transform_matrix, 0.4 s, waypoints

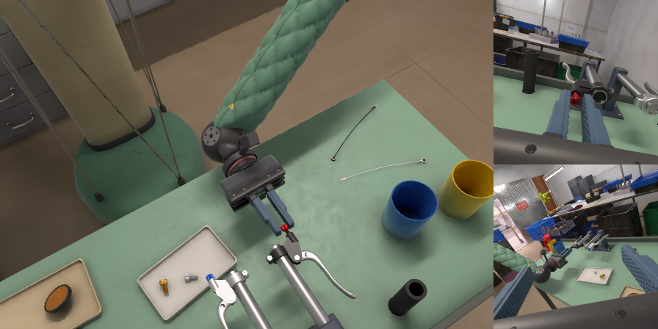R 520 -295 326, 72 69 -7, 68 -72 -18, 110. L 819 164 110, 100 0 0, 0 -100 0, 15. Camera 1054 4 777, -48 22 -85, 51 86 -6
right matrix: 0.174 0.675 0.717 0.520 -0.078 -0.716 0.694 -0.295 0.982 -0.177 -0.071 0.326; gripper: 0.110
left matrix: 0.001 0.002 1.000 0.819 0.001 -1.000 0.002 0.164 1.000 0.001 -0.001 0.110; gripper: 0.015

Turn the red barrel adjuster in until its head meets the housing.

right matrix: 0.173 0.676 0.716 0.520 -0.078 -0.715 0.694 -0.294 0.982 -0.176 -0.071 0.326
left matrix: 0.001 0.003 1.000 0.817 0.001 -1.000 0.003 0.168 1.000 0.001 -0.001 0.103
